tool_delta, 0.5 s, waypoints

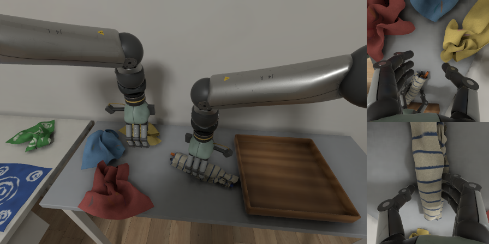R 61 532 380, 1 100 0, -43 0 -90, 54, tips 0 -37 145, 23 35 147, 0 35 147, -23 35 147. L -141 445 440, 0 100 0, 6 0 100, 60, tips 0 40 145, 23 -37 147, 0 -38 146, -23 -38 147. Base. Camera 552, 0 66 76, 100 0 0

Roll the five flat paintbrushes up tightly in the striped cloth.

R501502502500500500483t500509500i500491500m500491500r500491500 L499500499500500499501t500500500i500500500m500499500r500501500 B500500500
